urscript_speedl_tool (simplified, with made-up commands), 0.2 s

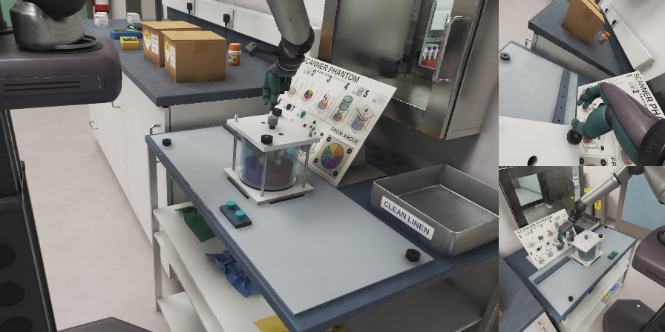R 82 353 1111, -2 100 5, -18 -5 98, 30, tips 18 27 123, 24 72 126, 7 73 125, -10 40 66, -21 39 60. Base. Camera 1317, 3 44 90, 100 -6 0

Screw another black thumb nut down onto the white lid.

speedl(in_tool([-0.053, -0.021, 0.003, 0.00, 0.00, 0.00]), a=5)
rq_move(176)
set_thumb([-0.013, -0.002, 0.002])
set_index([0.000, 0.000, 0.000])
set_middle([0.000, 0.000, 0.000])
set_ring([0.000, 0.000, 0.000])
set_little([0.000, 0.000, 0.000])
set_base([0.000, 0.000, 0.00])
